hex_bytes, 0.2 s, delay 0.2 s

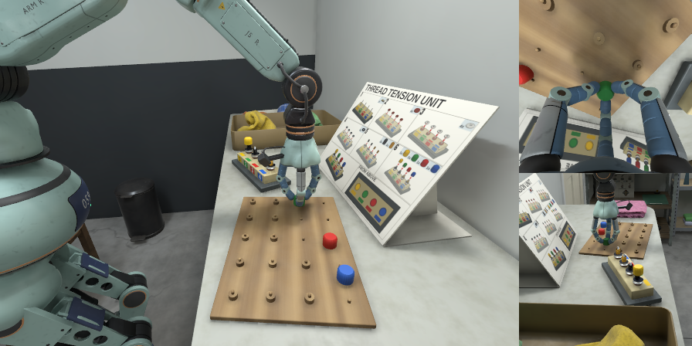R 79 313 525, 0 100 -1, 6 1 100, 22, tips 0 -18 146, 16 9 146, -17 10 147. Camera 1118, -2 43 90, 100 5 0

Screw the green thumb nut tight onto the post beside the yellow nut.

9669837297FD7FD4B8F37800800800800800800800800800
